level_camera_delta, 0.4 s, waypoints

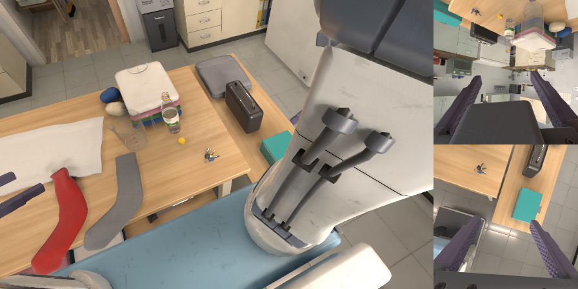R 210 374 342, -15 94 32, 79 -8 61, 80. L -384 408 176, 39 46 80, -92 17 35, 80. Camera 1661, 0 83 55, 100 0 0

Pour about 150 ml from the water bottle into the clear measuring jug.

L504505506498504504500
